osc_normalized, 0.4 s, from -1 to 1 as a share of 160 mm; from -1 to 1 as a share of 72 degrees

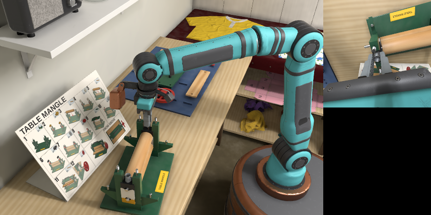R 633 372 180, 0 1 -100, -12 99 1, 17. Base. Camera 299 1205 934, 25 -75 -61, -94 -33 1

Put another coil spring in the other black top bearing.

[-0.006, 0.001, -0.074, 0.000, 0.000, 0.000, 0.76, 0.000, 0.000, 0.000]
